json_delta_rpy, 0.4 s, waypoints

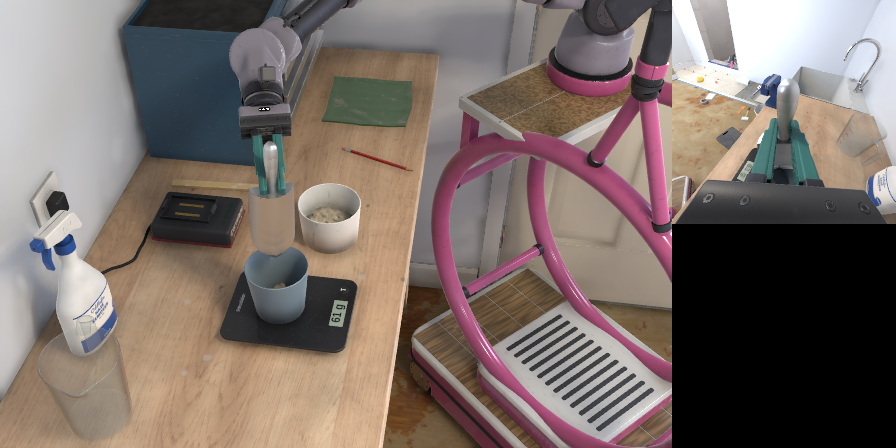R 122 773 290, -81 43 -39, 46 89 3, 16. Camera -726 1230 1061, 62 -42 -67, -58 -82 -2

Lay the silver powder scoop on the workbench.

{"arm": {"position": {"x": 21.2, "y": -58.6, "z": -8.1}, "rotation": {"roll": 0.5, "pitch": -23.2, "yaw": 11.8}, "grip": 0.00}}
